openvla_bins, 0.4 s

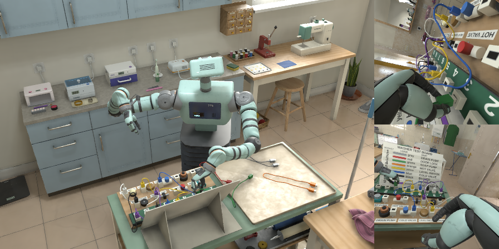R -256 29 1925, 52 74 43, -11 55 -83, 16, tips 13 19 105, 13 59 106, 6 37 62. L 54 327 1769, 2 99 13, 94 -7 34, 6, tips 15 -27 105, 13 -53 105, 6 -37 54. Base. Camera 1320, -2 -84 -55

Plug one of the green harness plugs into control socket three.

128 128 128 128 128 128 51 128 128 128 128 128 128 128 128 128 125 131 125 138 143 108 0 128 128 128 128 128 128 128 128 128 128 128 128
